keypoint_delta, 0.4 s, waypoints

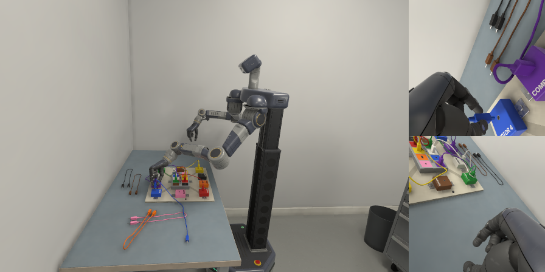R -62 521 1716, 9 99 -10, -75 0 -67, 13, tips 15 27 124, 15 67 125, 6 44 74, -10 40 66, -21 39 60. L -243 607 1116, 4 84 -54, 100 2 10, 1, tips 15 -36 124, 16 -59 126, 7 -45 63, -10 -43 56, -22 -42 51. Base. Camera 1485, 1 27 96, 100 -5 0

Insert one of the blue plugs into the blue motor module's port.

R500500500497499497504499503t500500500i500500500m500499499r500500500l500500500 L503513498490499499499498500t501491497i501509497m500500501r500500500l500500500 B500500500
